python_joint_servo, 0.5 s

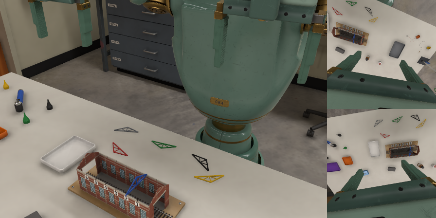R joints 131 41 -98 86 159 -130 93, 517 -240 343, 0 0 -100, 0 100 0, 108. L joints 131 26 -97 73 162 -131 96, 542 160 366, 0 0 -100, 0 100 0, 110. Torso joints 269. Camera 984 230 550, -76 -39 -52, -46 89 0
right.servo_j([2.292, 0.710, -1.719, 1.510, 2.782, -2.263, 1.630])
right.gripper.move(0.108)
left.servo_j([2.288, 0.450, -1.698, 1.280, 2.832, -2.279, 1.679])
left.gripper.move(0.110)
torso.move(0.269)

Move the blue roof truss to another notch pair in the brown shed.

right.servo_j([2.150, 0.635, -1.669, 1.598, 2.521, -2.045, 1.675])
right.gripper.move(0.036)
left.servo_j([2.288, 0.451, -1.699, 1.280, 2.831, -2.279, 1.678])
